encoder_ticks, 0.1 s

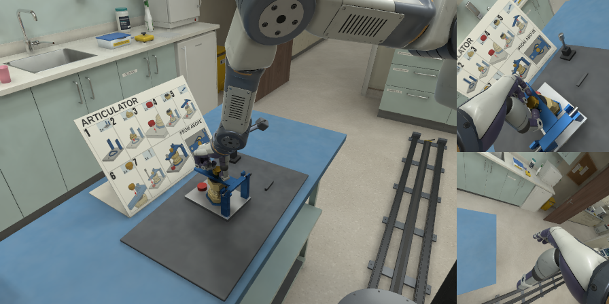R joints 106 15 -74 86 -111 99 -113, 583 2 538, 0 0 -100, 100 0 0, 96, tips 15 -12 123, 21 106 124, 4 106 125, -13 107 122, -28 104 102. L joints -10 104 -51 106 -25 -16 135, 351 555 102, 1 -1 -100, -97 -23 0, 19, tips 17 -23 107, 17 -71 108, 6 -43 74, -10 -40 66, -22 -39 60. Torso joints 876. Base. Camera -317 792 630, 78 -32 -54, -38 -92 0
3256,2223,1209,3031,786,3170,757,96,15,-12,123,21,106,124,4,106,125,-13,107,122,-28,104,102,1934,3229,1471,3259,1760,1866,3589,19,17,-23,107,17,-71,108,6,-43,74,-10,-40,66,-22,-39,60,876,0,0,2048

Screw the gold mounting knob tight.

3256,2224,1209,3031,786,3169,757,96,15,-12,123,21,106,124,4,106,125,-13,107,122,-28,104,102,1817,3245,1581,3307,2003,1726,3533,20,17,-22,107,16,-71,108,6,-44,74,-10,-40,65,-21,-39,60,876,0,0,2048
